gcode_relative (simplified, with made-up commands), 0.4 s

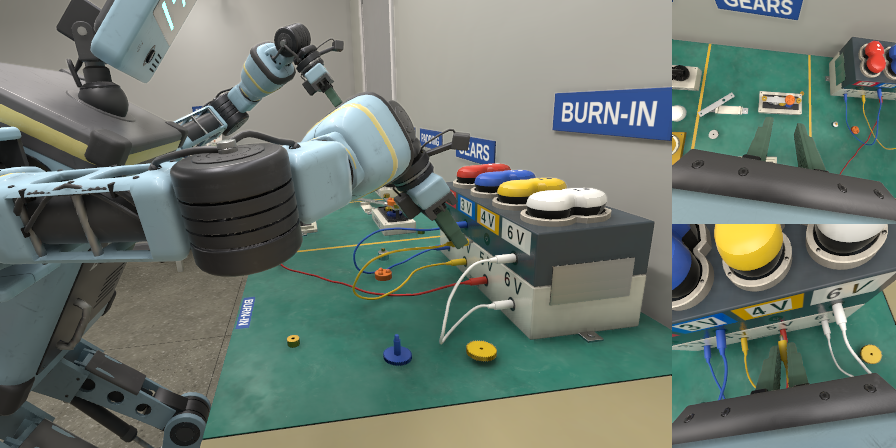R 684 -117 112, 54 0 -84, 1 -100 0, 11. L 569 353 316, 53 -9 -84, -16 -99 0, 31. Base. Camera 448 -706 333, 7 96 -29, 99 -10 -8

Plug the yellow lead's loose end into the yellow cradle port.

T1 G91 G1 X8.3 Y1.0 Z-0.1 A0.0 B-1.1 C-0.5 S0.0
